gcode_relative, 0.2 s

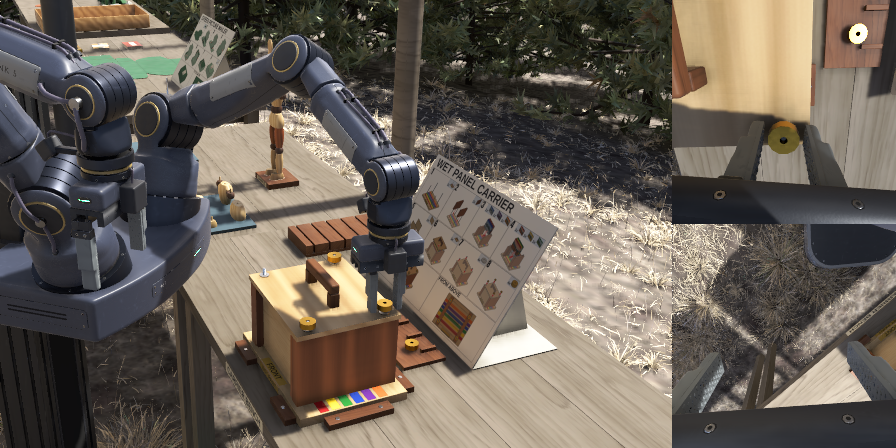R 269 -372 1141, 0 0 -100, 0 100 0, 110. L 572 -53 956, 0 0 -100, 83 56 0, 34. Base. Camera 800 -1221 1629, -24 88 -41, 96 27 2

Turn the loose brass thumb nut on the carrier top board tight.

T2 G91 G1 X-0.3 Y-0.1 Z-0.2 A0.1 B0.0 C25.2 S34.4
